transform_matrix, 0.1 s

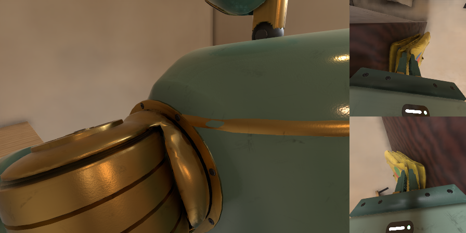R 575 -59 57, 86 13 -50, -49 -8 -87, 8. L 575 85 58, 86 -11 -50, 50 -6 87, 8. Base. Camera -75 279 487, 70 -63 -35, -68 -73 -6
right matrix: 0.149 -0.490 0.859 0.575 -0.989 -0.076 0.128 -0.059 0.003 -0.868 -0.496 0.057; gripper: 0.008
left matrix: 0.130 0.497 0.858 0.575 0.992 -0.064 -0.112 0.085 -0.001 0.865 -0.501 0.058; gripper: 0.008
base: 0.000 0.000 0.000

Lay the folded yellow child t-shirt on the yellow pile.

right matrix: 0.151 -0.502 0.852 0.574 -0.989 -0.078 0.129 -0.059 0.002 -0.861 -0.508 0.055; gripper: 0.000
left matrix: 0.131 0.502 0.855 0.575 0.991 -0.065 -0.113 0.085 -0.001 0.863 -0.506 0.057; gripper: 0.007
